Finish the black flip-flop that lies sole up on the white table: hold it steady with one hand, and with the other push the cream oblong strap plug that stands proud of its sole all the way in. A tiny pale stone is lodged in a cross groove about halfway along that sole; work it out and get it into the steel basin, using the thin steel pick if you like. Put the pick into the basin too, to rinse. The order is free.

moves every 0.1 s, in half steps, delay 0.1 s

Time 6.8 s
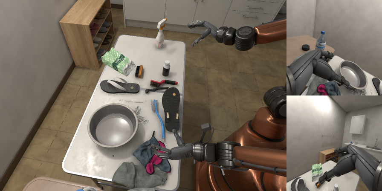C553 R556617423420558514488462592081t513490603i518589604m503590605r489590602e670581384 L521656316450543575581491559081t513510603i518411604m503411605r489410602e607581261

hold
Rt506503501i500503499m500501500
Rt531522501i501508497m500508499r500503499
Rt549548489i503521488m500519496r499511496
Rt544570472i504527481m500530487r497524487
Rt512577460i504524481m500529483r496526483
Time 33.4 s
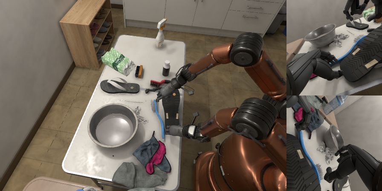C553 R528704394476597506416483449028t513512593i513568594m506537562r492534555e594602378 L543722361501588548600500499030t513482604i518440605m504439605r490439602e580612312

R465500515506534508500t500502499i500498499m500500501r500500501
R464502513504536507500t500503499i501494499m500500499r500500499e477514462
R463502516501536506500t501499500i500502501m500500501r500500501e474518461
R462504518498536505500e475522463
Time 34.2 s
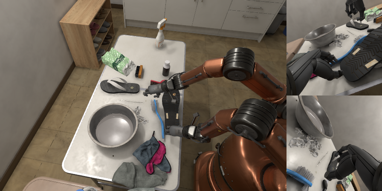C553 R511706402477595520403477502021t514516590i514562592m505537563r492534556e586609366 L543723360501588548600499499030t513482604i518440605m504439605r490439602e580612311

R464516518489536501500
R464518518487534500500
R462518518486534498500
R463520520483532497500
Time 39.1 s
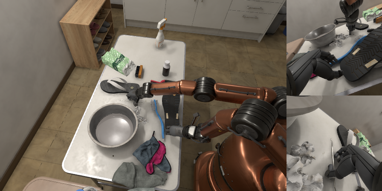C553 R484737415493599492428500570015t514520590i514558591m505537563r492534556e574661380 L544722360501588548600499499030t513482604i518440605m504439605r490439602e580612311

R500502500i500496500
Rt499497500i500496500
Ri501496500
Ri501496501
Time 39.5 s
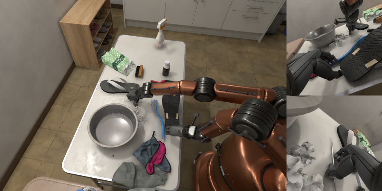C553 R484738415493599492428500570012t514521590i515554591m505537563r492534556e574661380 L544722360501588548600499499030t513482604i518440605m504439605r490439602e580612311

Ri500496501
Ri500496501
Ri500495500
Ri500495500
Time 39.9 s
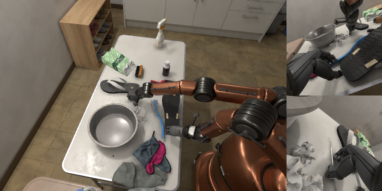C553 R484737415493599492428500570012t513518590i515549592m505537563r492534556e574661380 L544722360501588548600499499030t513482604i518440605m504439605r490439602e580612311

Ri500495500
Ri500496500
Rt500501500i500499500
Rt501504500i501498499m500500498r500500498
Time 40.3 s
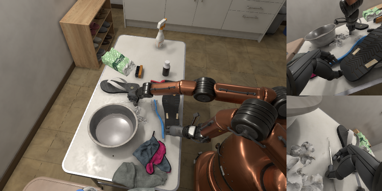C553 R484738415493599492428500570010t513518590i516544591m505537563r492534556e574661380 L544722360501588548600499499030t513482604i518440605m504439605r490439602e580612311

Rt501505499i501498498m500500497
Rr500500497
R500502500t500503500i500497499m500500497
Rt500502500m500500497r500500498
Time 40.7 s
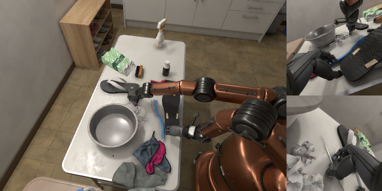C553 R484738415493599492428500570004t514523589i517542590m505537560r492534553e574661380 L544722360501588548600499499030t513482604i518440605m504439605r490439602e580612311

Rt500502500r500500498
Rt500503500i500498500m500500497r500500498
Ri500498500r500500498
Rt500503500i500497499m500500498r500501498
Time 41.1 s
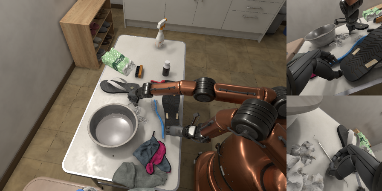C553 R484738415493599492428500570000t514526589i517540590m505537556r492534551e574661380 L544722360501588548600499499030t513482604i518440605m504439605r490439602e580612311

Ri501496499m500501498
Rt501503500i501496498
Ri501495497r500501499
Rt501503499
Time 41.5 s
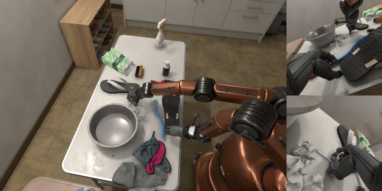C553 R484738415493599492428500570000t514527590i518540591m505538554r492535549e574661380 L544722360501588548600499499030t513482604i518440605m504439605r490439602e580612311

Rr500501499
hold
hold
hold
R502500499500506500500
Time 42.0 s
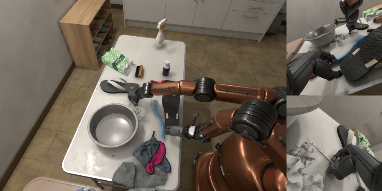C553 R484738415493599492428500570000t514527590i517540591m505538554r492536548e574661380 L544722360501588548600499499030t513482604i518440605m504439605r490439602e580612311

R504498500500512500500
R507492501501516502500
R510484502501518502500
R512476503500520500500
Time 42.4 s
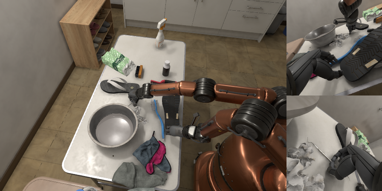C553 R485737415492599493434500575000t515527590i517540591m505538554r492536548e573660378 L544722360501588548600499499030t513482604i518440605m504439605r490439602e580612311

R516472501500522500500
R519470502502520499500
R522468500501518497500
R539460494498522492500
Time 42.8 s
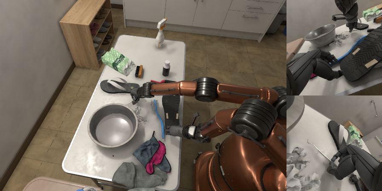C553 R488732416492599494445500584000t515527590i517540591m505538554r492536548e572652373 L544722360501588548600499499030t513482604i518440605m504439605r490439602e580612311

R558450487497528486500
R572442483496530482500
R581442478496528478500
R583446478495528476500
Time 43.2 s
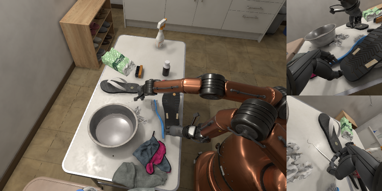C553 R500722413499600493462506592000t515527590i517540591m505538554r492536548e573638366 L544722360501588548600499499030t513482604i518440605m504439605r490439602e580612311

R582448476495528476500
R577454476495530476500
R569462477496528478500
R542478486497516484500 Le491502491
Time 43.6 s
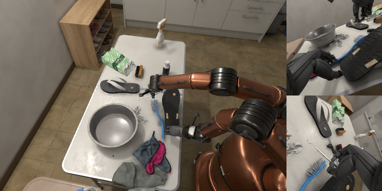C553 R518712408515598488484514598000t515527590i517540591m505538554r492536548e577625360 L544722360501588548600499499030t513482604i518440605m504439605r490439602e580612311

Le483506479
R505498497498502496500 Le482506477
R529488490497512490500 L502500508498500501500
R554476483496524482500 L505502520494500501500
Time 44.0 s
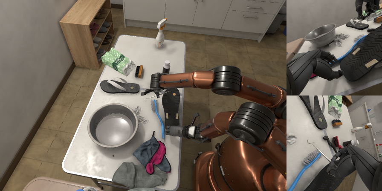C553 R523709406521597485492516598000t515527590i517540591m505538554r492536548e578622359 L544723360501588548600499499030t513482604i518440605m504439605r490439602e577613308

R567472478496528478500 L510506533489500501500
R569472477496528478500 L510508539487500502500
R567474478494528478500 L509510538490500503500
R566476481494528478500 L508514530494500501500
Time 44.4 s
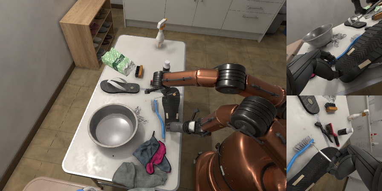C553 R537703402531592477514519597000t515527590i517540591m505538554r492536548e580618357 L545724366500591542600500499030t513482604i518440605m504439605r490439602e583613316

R561484484495522480500 L502516519496500502500
R556494486497516486500 L500516509
R547506491498510492500t499503499i501495496 L502512504
R538514495 L501506502
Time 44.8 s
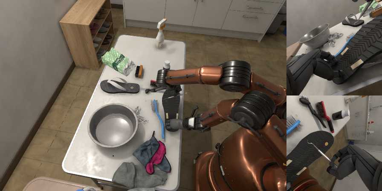C553 R551700398539586469532519593000t515527590i517540591m505538554r492536548e583614356 L546727371499592539600501499030t513482604i518440605m503439605r490439602e585616322

R526516498499500498500 Lm500500501
R516512501
R507506501
hold
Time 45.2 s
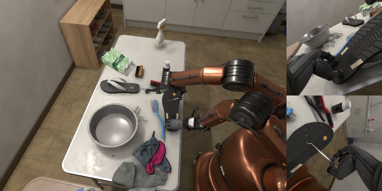C553 R557703397540586467534519592000t514527590i517540591m505538554r492536548e584612356 L545727371499592539600501499030t513482604i518440605m504439605r490439602e585617322

hold
R502502504
R503506505
R506510508
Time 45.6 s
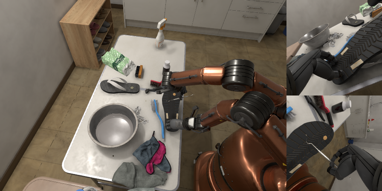C553 R557703398540586468534519592000t514527590i517540591m505538554r492536548e584612356 L545727371499592539600502500030t513482604i518440605m504440605r490439602e585617322

R507512510 Lm499500501
R507510510
R505508506
Lt500499500
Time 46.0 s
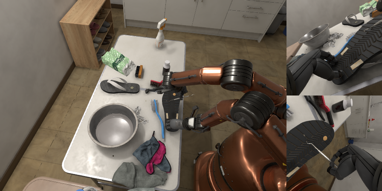C553 R559706400540586467534519592000t514527590i517540591m505538554r492536548e583613357 L545727371499592539600502500030t512482604i518440605m503440605r490439602e585617322

R501502502
Lm500499501
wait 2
R498500501 Lm500499502
R496500502
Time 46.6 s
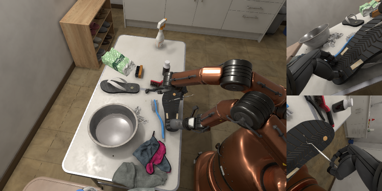C553 R559706400540586468534519592000t514527590i517540591m505538554r492536548e583613357 L545727371499592539600502499030t512482604i518440605m503440605r490439602e585617322

R496502502
R496504502 Lm500498501
R496504502
R496504502 Lt500499500
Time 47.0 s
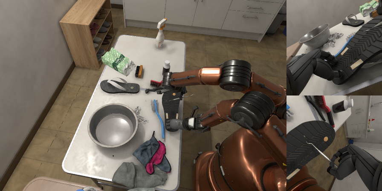C553 R558707400540586468534519592000t514527590i517540591m505538554r492536548e582614357 L545727371498592539600502500030t513482604i518440605m503440606r490439602e585617322

R495502503
R492502502
R489500501 Lt500499500
R488500499
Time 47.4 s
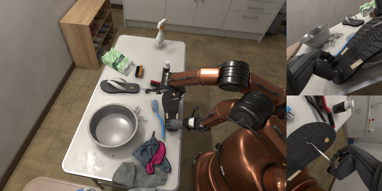C553 R557707400540586467534519592000t514527590i517540591m505538554r492536548e582615358 L545727371499592539600502500030t513482604i518440605m503439606r490439602e585617322

R491500500
R494500501
R496500500
hold
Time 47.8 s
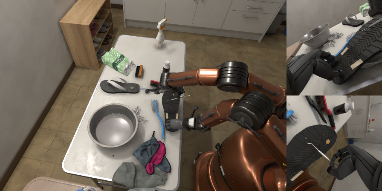C553 R555707400540586467534519592000t514527590i517540591m505538554r492536548e581616358 L545727371499592539600502500030t513482605i518440605m503439605r490439602e585617322

hold
hold
Lm500498500
R498498501
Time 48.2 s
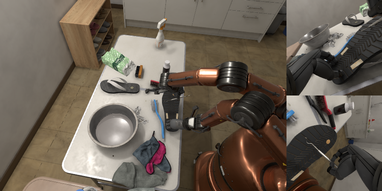C553 R555707400540586467534519592000t514527590i517540591m505538554r492536548e581617358 L545727371499592539600502500030t513482605i518440605m503439605r490439602e585617322

hold
R497494499 Lm500498501
R496488495
R493484499501498502500 L502504499t499513500i500488500m500486501r500489500
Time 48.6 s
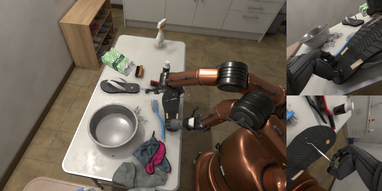C553 R555706400540586467534519592000t514527590i517540591m505538554r492536548e581617358 L546727371499592539600501499030t513482604i518440605m504439605r490439602e585617322

R490480507500494504500 L502498499t500528499i500476501m500475501r500480501
R485480523498488510500 L501490497t500537495i500476500m500462498r500474500
R476480543498482514500 L499480498t501529494m500467495
R474480557498476519500t501503500 L501476506t500509498i500492498m500485497r500489499
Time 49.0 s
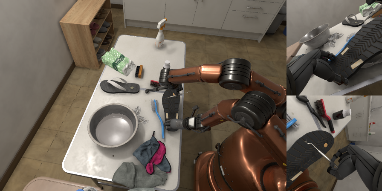C553 R552702403538587469527521594000t514527590i517540591m505538554r492536548e583614359 L546726371499592539600501499081t513510603i518416606m503410606r489417603e586616322

R472480561497472521500 L500474518t500497501m500503500r500496499
R473484560497472521500 L500474531m500509503
R474492553497472521500 L499478538m500508502
R478496546497472521500 L499482543t500498501
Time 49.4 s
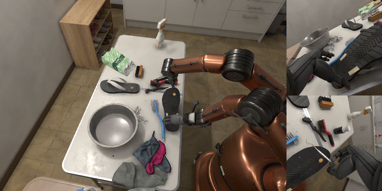C553 R545699416529592474504526597000t514527590i517540591m505538554r492536548e586610366 L545721375499592539600501499081t513512603i518411604m504408605r489410602e589613323

R479498544497472521500 L500480545
R481500543497472521500 L499480543498500501500
R483502544497472521500 L500480540
R483502542495472522500 L501484533
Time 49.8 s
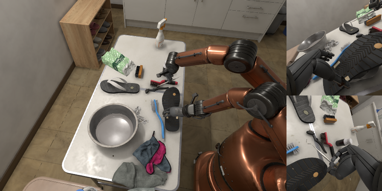C553 R540699426519595477480526594000t514527590i517540591m505538554r492536548e590606374 L545717384499592538600501499081t513511603i518411604m504410605r489410602e597613329

R481502543495472522500 L501488524
R480502541497472521500 L500494513
R480502541497472521500
R483500537496474520500
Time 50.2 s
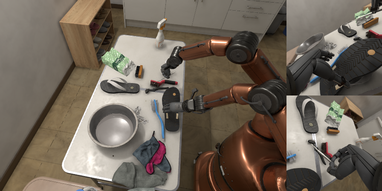C553 R535699435508597478456524587000t514527590i517540591m505538554r492536548e595605385 L545715389499592538600502500081t513511603i518411604m504410605r489410602e602614333

R488500530497480517500
R493500517499488512500
R496498506500496504500
hold
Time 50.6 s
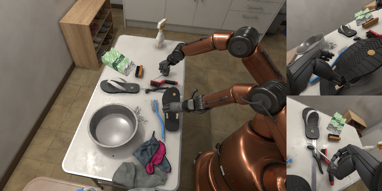C553 R532699441501597477443519580000t514527590i517540591m505538554r492536548e600606396 L545715389499592538600502500081t513511603i518411604m504410605r489410602e602614333

R502500499
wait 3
Lt500503499i500496498m500499499
Lt500509495i500489494m500493496r500496498
Lt499515491i500483489m500487492r500492496
Lt500517487i500481487m500486491r500484490
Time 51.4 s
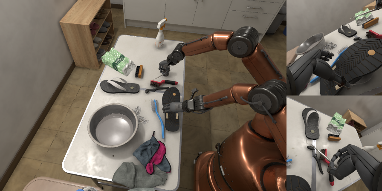C553 R532699441501597477444519580000t514527590i517540591m505538554r492536548e600606396 L545715389499592538600502500081t513514602i518409604m504409604r489410602e602614333

Lt500512490i500488491m500486490r500483488
Li500493493m500490492
Lt500503497m500494495r500493494
hold
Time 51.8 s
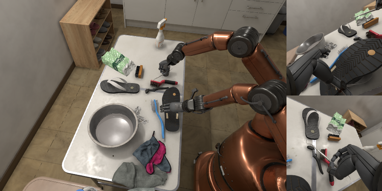C553 R532699441501597477444519580000t514527591i517540591m505538554r492536548e600606396 L545715389499592538600502500081t513530590i518392592m503392593r489392590e602614333

L500500500t500498502i500507505m500506505r500507505
L499504503500502500500t500490508i500511509m500512509r500512509
L500510504t500489509i500511508m500512509
L500518504500502500500t500490507i500504503m500505503r500505504
